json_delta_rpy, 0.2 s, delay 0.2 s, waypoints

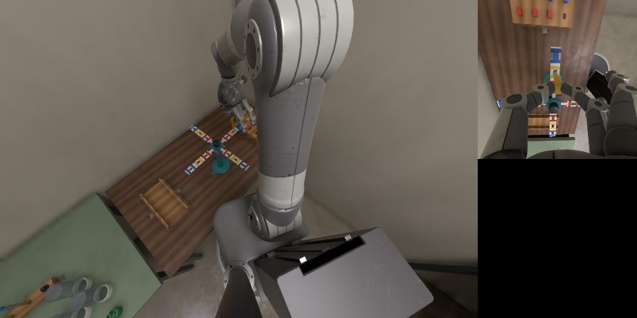R 527 -39 322, -5 -3 -100, -88 -47 6, 7, tips 0 -16 175, 30 97 176, 0 15 177, -30 94 176. Base. Camera 3 133 869, 47 -18 -86, -36 -93 0

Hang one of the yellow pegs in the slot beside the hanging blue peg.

{"arm": {"position": {"x": -0.5, "y": 1.4, "z": -14.2}, "rotation": {"roll": 0.4, "pitch": 0.2, "yaw": -0.4}, "grip": 0.00, "thumb": {"thumb_x": 0.0, "thumb_y": 20.6, "thumb_z": -10.1}, "index": {"index_x": 0.0, "index_y": -1.3, "index_z": 0.8}, "middle": {"middle_x": 0.0, "middle_y": -31.1, "middle_z": -16.0}, "ring": {"ring_x": 0.0, "ring_y": 0.1, "ring_z": -0.1}}, "base": {"forward": 0.7, "left": 0.0, "turn_left": 0.0}}
